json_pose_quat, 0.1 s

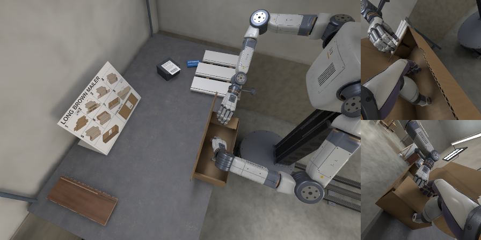R 482 120 90, 26 39 -88, 3 91 41, 69, tips 16 7 125, 21 94 125, 4 87 125, -12 87 121, -27 89 109. L 502 293 17, 26 -5 -96, 14 99 -2, 81, tips 14 2 124, 20 -94 125, 4 -94 125, -13 -95 121, -27 -94 107. Base. Camera 610 689 982, 10 -49 -86, -98 -20 0
{"right": {"position": [0.482, 0.120, 0.090], "rotation": [0.125, 0.041, 0.970, 0.205], "gripper": 0.069, "thumb": [0.016, 0.007, 0.125], "index": [0.021, 0.094, 0.125], "middle": [0.004, 0.087, 0.125], "ring": [-0.012, 0.087, 0.121], "little": [-0.027, 0.089, 0.109]}, "left": {"position": [0.502, 0.293, 0.017], "rotation": [0.135, 0.066, 0.989, -0.018], "gripper": 0.081, "thumb": [0.014, 0.002, 0.124], "index": [0.020, -0.094, 0.125], "middle": [0.004, -0.094, 0.125], "ring": [-0.013, -0.095, 0.121], "little": [-0.027, -0.094, 0.107]}, "base": [0.000, 0.000, 0.000]}

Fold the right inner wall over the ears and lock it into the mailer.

{"right": {"position": [0.484, 0.125, 0.089], "rotation": [0.122, 0.039, 0.970, 0.208], "gripper": 0.054, "thumb": [0.017, 0.038, 0.120], "index": [0.021, 0.072, 0.125], "middle": [0.004, 0.081, 0.125], "ring": [-0.012, 0.086, 0.121], "little": [-0.028, 0.088, 0.109]}, "left": {"position": [0.502, 0.293, 0.007], "rotation": [0.131, 0.067, 0.989, -0.011], "gripper": 0.079, "thumb": [0.015, 0.000, 0.124], "index": [0.021, -0.094, 0.125], "middle": [0.004, -0.093, 0.125], "little": [-0.028, -0.096, 0.107]}}
